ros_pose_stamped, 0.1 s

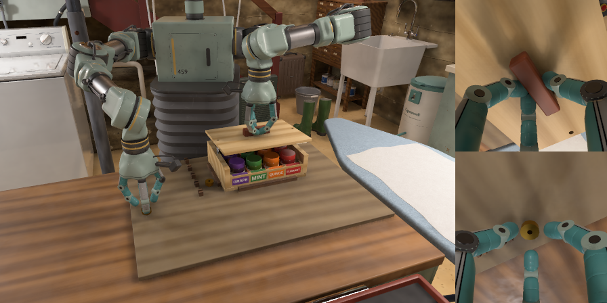R 625 -67 52, 0 0 -100, 77 -64 0, 34, tips 0 -25 147, 22 12 147, -22 13 146. L 401 215 147, 0 0 -100, -94 -35 0, 13, tips 0 22 147, 6 -8 143, -7 -8 143. Base. Camera 1283 168 549, -88 -4 -47, -4 100 -1
right_pose: {position: {x: 0.6251, y: -0.0673, z: 0.0517}, orientation: {x: -0.905, y: -0.425, z: 0.002, w: 0.000}}
right_gripper: {position: 0.0337}
right_thumb: {thumb_x: 0.0000, thumb_y: -0.0248, thumb_z: 0.1468}
right_index: {index_x: 0.0216, index_y: 0.0124, index_z: 0.1467}
right_middle: {middle_x: -0.0215, middle_y: 0.0125, middle_z: 0.1465}
left_pose: {position: {x: 0.4006, y: 0.2151, z: 0.1468}, orientation: {x: 0.822, y: -0.569, z: 0.001, w: 0.000}}
left_gripper: {position: 0.0129}
left_thumb: {thumb_x: 0.0000, thumb_y: 0.0222, thumb_z: 0.1470}
left_index: {index_x: 0.0061, index_y: -0.0083, index_z: 0.1427}
left_middle: {middle_x: -0.0073, middle_y: -0.0081, middle_z: 0.1425}
base: {forward: 0.0000, left: 0.0000, turn_left: 0.000}

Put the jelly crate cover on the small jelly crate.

right_pose: {position: {x: 0.6252, y: -0.0674, z: 0.0518}, orientation: {x: -0.906, y: -0.424, z: 0.001, w: 0.000}}
right_gripper: {position: 0.0341}
right_thumb: {thumb_x: 0.0000, thumb_y: -0.0249, thumb_z: 0.1468}
right_index: {index_x: 0.0219, index_y: 0.0127, index_z: 0.1468}
right_middle: {middle_x: -0.0218, middle_y: 0.0128, middle_z: 0.1466}
left_pose: {position: {x: 0.4022, y: 0.2150, z: 0.1444}, orientation: {x: 0.820, y: -0.573, z: -0.015, w: 0.017}}
left_gripper: {position: 0.0000}
left_thumb: {thumb_x: 0.0000, thumb_y: 0.0051, thumb_z: 0.1396}
left_index: {index_x: 0.0012, index_y: 0.0045, index_z: 0.1368}
left_middle: {middle_x: -0.0032, middle_y: 0.0026, middle_z: 0.1376}
